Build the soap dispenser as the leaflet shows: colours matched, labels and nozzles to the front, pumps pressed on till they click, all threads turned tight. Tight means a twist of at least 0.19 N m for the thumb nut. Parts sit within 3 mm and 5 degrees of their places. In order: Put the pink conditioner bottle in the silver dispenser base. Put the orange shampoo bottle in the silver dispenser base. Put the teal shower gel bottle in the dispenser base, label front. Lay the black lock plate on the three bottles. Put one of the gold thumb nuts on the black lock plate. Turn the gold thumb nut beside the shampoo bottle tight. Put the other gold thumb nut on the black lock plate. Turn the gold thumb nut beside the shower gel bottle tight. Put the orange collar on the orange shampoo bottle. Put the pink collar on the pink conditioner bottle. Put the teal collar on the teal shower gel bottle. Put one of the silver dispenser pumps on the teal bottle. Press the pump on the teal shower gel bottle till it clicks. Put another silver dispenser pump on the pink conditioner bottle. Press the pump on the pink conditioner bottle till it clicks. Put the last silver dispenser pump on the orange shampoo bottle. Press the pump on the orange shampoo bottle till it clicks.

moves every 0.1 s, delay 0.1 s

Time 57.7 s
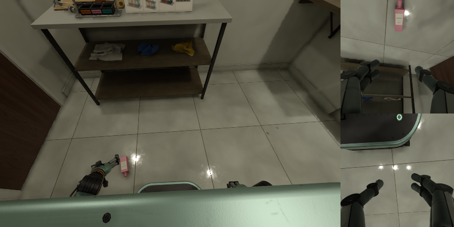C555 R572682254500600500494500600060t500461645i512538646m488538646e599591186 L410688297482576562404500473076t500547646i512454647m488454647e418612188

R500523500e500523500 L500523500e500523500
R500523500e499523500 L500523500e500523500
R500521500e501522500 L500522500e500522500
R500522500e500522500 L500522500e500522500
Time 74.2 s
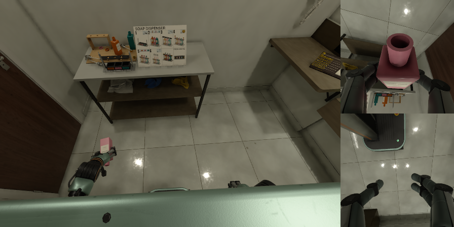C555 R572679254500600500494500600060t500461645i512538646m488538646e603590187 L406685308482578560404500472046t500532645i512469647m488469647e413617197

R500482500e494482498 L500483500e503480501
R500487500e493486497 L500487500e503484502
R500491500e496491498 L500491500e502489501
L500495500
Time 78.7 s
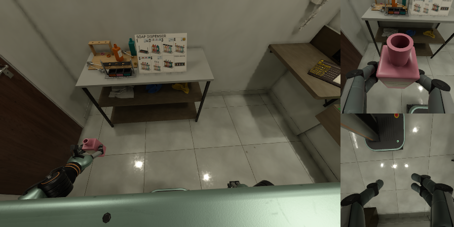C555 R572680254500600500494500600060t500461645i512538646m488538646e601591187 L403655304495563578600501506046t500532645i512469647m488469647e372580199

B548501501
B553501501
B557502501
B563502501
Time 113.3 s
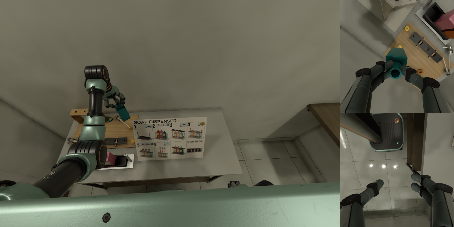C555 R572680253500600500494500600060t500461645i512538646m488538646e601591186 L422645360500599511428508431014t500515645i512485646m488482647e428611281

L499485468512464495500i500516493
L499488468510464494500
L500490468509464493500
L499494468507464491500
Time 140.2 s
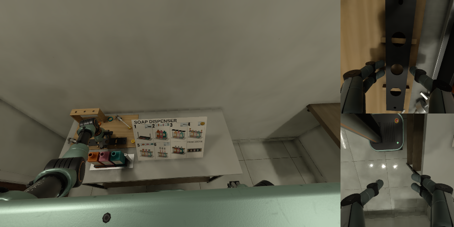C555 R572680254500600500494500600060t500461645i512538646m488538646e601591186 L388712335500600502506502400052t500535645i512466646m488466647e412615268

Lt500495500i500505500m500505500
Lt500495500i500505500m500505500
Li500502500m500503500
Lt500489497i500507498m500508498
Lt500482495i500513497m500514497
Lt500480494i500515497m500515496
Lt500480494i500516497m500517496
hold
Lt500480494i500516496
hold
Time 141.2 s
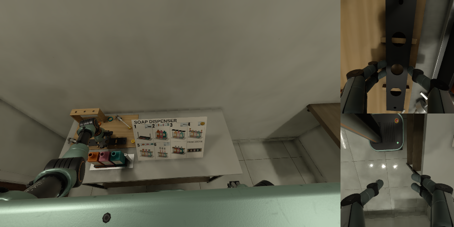C555 R572680254500600500494500600060t500461645i512538646m488538646e601591186 L388712335500600502506502400042t500530645i512470647m488470647e412615267

L500499500
L501499500
L503499502
L505498503
L506494504
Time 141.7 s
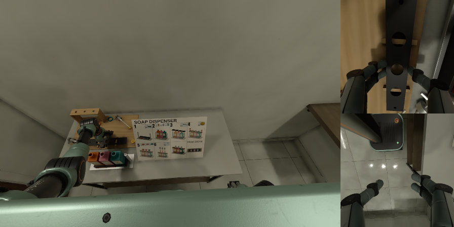C555 R572680254500600500494500600060t500461645i512538646m488538646e601591186 L389712335500600502506502400042t500530645i512470647m488471647e412615268

L506488505
L505482504
L503477502
L501478500
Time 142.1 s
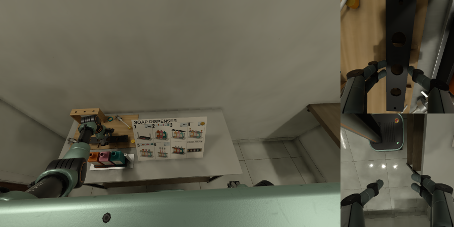C555 R572680253500600500494500600060t500461645i512538646m488538646e601591186 L391707337500600502506502400042t500530645i512470647m488471647e413616267

L501484499
L500491499
hold
hold
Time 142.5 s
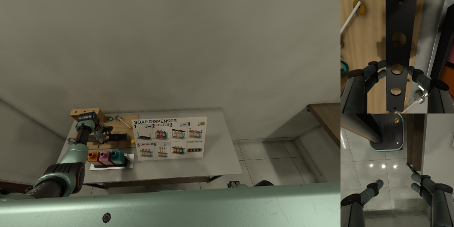C555 R572680254500600500494500600060t500461645i512538646m488538646e601591186 L391701337500600502506502400042t500530645i512470647m488471647e412617264

hold
L502494496
L503486492
L504475484
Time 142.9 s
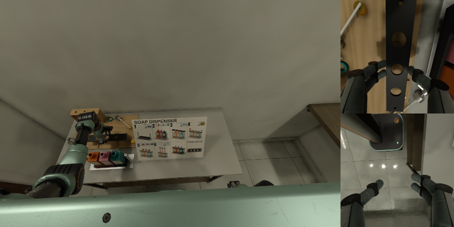C555 R572680253500600500494500600060t500461645i512538646m488538646e601591186 L392700337500600502506502400042t500530645i512470647m488471647e411617263

L505465479
L506458474
L507455472
L508457468
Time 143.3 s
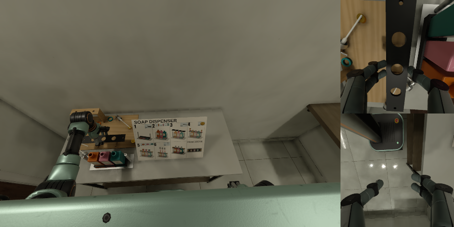C555 R572680254500600500494500600060t500461645i512538646m488538646e601591186 L394685328499600502506502400042t500530645i512470647m488471647e407620250

L510461465
L512468458499500499500
L513476454
L513487450
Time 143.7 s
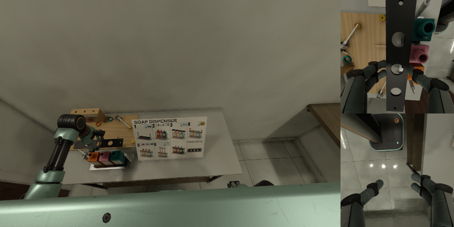C555 R572680254500600500494500600060t500461645i512538646m488538646e601591186 L399671313500600502506502400042t500530645i512470647m488471647e399618235

L514494448
L513500452
L512503461
L507506476
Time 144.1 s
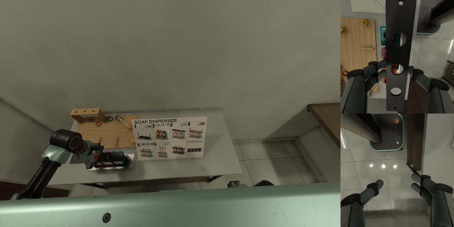C555 R572680254500600500494500600060t500461645i512538646m488538646e601591187 L404669294500600502506502400042t500530645i512470647m488471647e389610217

L503507489
L501505498
hold
hold
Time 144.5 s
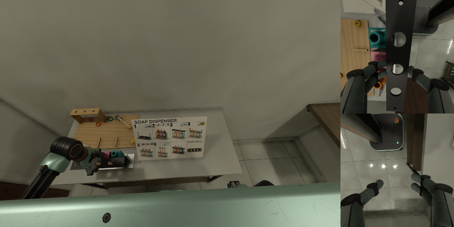C555 R572680254500600500494500600060t500461645i512538646m488538646e601591187 L406671289500600502506502400042t500530645i512470647m488471647e388608211

hold
hold
L500499503
L499499508
L499500516
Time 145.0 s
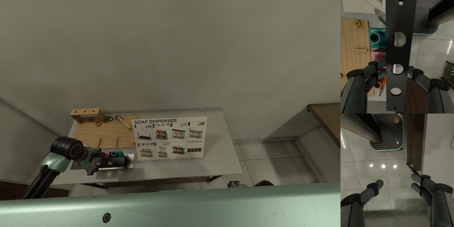C555 R572680254500600500494500600060t500461645i512538646m488538646e601591187 L406671290500600502506502400042t500530645i512470647m488471647e389609212

L499500522
L500500525
L500501524
L500503517
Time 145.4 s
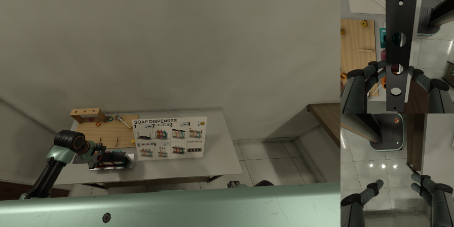C555 R572680254500600500494500600060t500461645i512538646m488538646e601591186 L405672298500600502506502400042t500530645i512470647m488471647e394614218

L500504509
hold
L500500500
hold
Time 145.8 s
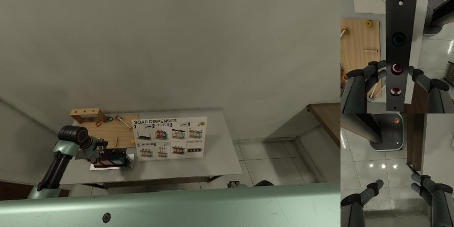C555 R572680254500600500494500600060t500461645i512538646m488538646e601591186 L405673302500600501506501400042t500530645i512470647m488471647e398617222

hold
hold
L500501499
L500502498501500499500
L500503498
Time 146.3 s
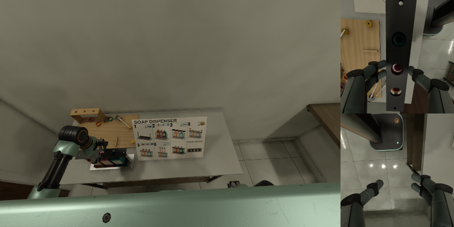C555 R572680254500600500494500600060t500461645i512538646m488538646e601591186 L405673302500600502506502400042t500530645i512470647m488471647e398617222

L499502499
L500502499
hold
L501501500
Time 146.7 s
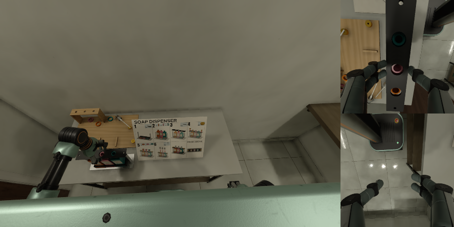C555 R572680254500600500494500600060t500461645i512538646m488538646e601591187 L405675302501600502506502400042t500530645i512470646m488471647e397617222

L500499500
hold
hold
hold
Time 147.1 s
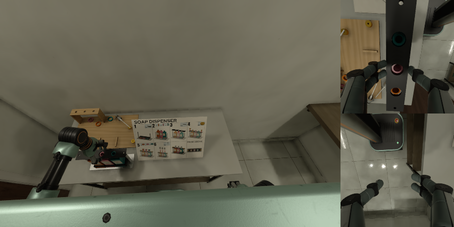C555 R572680254500600500494500600060t500461645i512538646m488538646e601591186 L405675302501600502506502400042t500530645i512471646m488471647e397617222

hold
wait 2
L500498500
hold
hold
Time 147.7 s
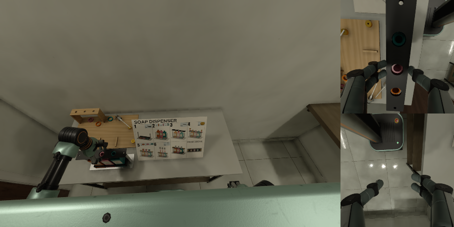C555 R572680254500600500494500600060t500461645i512538646m488538646e601591186 L405674302501600502506502400042t500530645i512471646m488471647e397617222

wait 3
L501500499500501501500
hold
L501499500499500501500
L500499500
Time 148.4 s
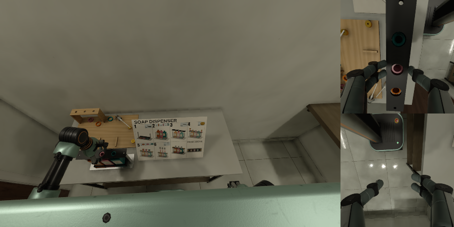C555 R572680254500600500494500600060t500461645i512538646m488538646e601591186 L405674302500600502505502400042t500530645i512471646m488471647e398617222

hold
hold
hold
L501499499501500500500
L501500499
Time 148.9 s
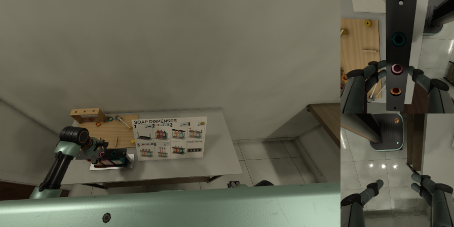C555 R572680254500600500494500600060t500461645i512538646m488538646e601591186 L405674302500600502506502400042t500530645i512471646m488471647e399618222

hold
L500500499
L499500499
L499500500
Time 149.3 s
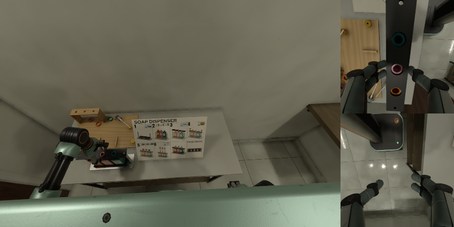C555 R572680254500600500494500600060t500461645i512538646m488538646e601591186 L405675302500600502506502400042t500530645i512471646m488471647e399618222

hold
L500499501
hold
L501500500
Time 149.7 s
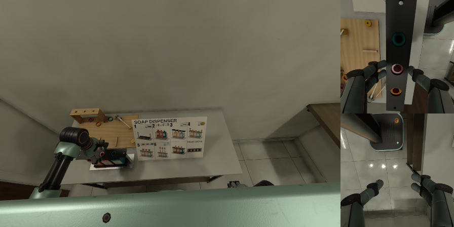C555 R572680254500600500494500600060t500461645i512538646m488538646e601591186 L405675302500600502506502400042t500530645i512471646m488471647e399618222

hold
L501500499
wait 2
L500499499
L500500499
L499500499
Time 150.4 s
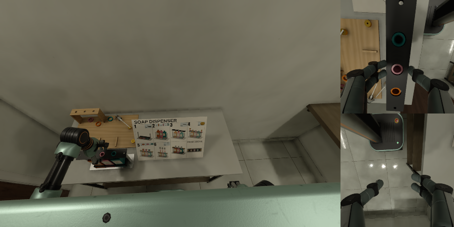C555 R572680254500600500494500600060t500461645i512538646m488538646e601591186 L405675302500600502506502400042t500530645i512471646m488471647e399618222

L499500500
hold
hold
L501500501
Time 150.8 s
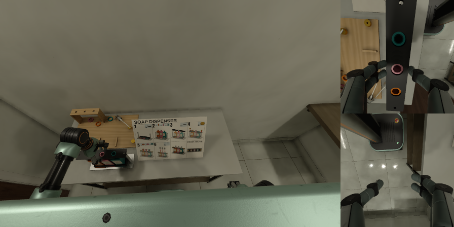C555 R572680254500600500494500600060t500461645i512538646m488538646e601591186 L405675302500600502506502400042t500530645i512471646m488471647e399618222

hold
L501500500
L501499499
L501499498
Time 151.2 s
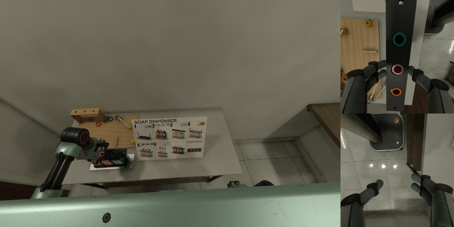C555 R572680254500600500494500600060t500461645i512538646m488538646e601591186 L405676302500600502506502400042t500530645i512471646m488471647e399618222

hold
L499500499
L499500500
hold
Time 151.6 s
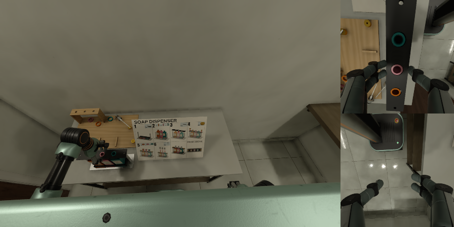C555 R572680254500600500494500600060t500461645i512538646m488538646e601591186 L405676302500600502506502400042t500530645i512471646m488471647e399618222

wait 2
L500500500
L500502500
L501503500
L501503500
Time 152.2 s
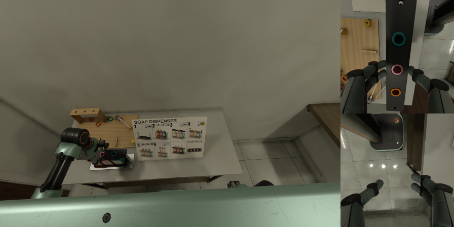C555 R572680254500600500494500600060t500461645i512538646m488538646e601591186 L405676302500600502506502400042t500530645i512471646m488471647e399618222

L500502500
L500501499
L500501499
L500502499
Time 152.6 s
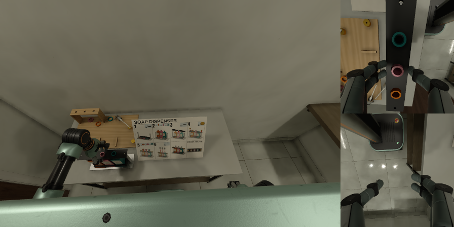C555 R572680254500600500494500600060t500461645i512538646m488538646e601591186 L405678302500600502506502400042t500530645i512471646m488471647e400619222

L500503500
L500504500
L500504500
L500505500
